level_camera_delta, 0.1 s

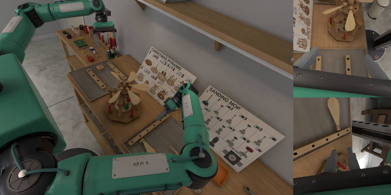R 156 610 402, -58 74 -32, -52 -65 -56, 24. L -175 444 801, 32 79 -53, -85 -1 -52, 110. Base. Camera 773, 11 74 66, 99 -14 0

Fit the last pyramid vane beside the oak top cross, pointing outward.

R497536477498499501500 L500500500500500500501 B500500500
